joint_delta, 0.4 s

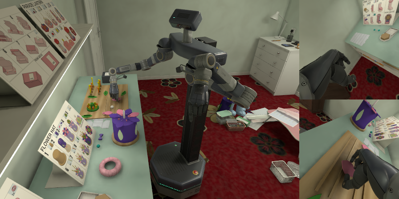R joints 70 57 -83 68 94 -80 -86, 454 -330 844, -1 1 -100, 21 98 1, 26, tips 16 18 107, 17 74 108, 6 44 66, -10 41 59, -21 41 53. L joints 104 92 -46 106 75 -107 43, 302 519 1219, 0 0 -100, -64 -77 0, 26, tips 15 -18 125, 15 -75 126, 6 -44 74, -10 -40 66, -22 -39 60. Torso joints 617. Base. Camera 736 1095 1730, -32 -79 -53, -93 38 0

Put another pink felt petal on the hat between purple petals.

R526564524628528495678485t500503499i501495499m500501499r499501499l500501499 L500500500499500500500501t500500500i500500500m500500499r500500500l500500500
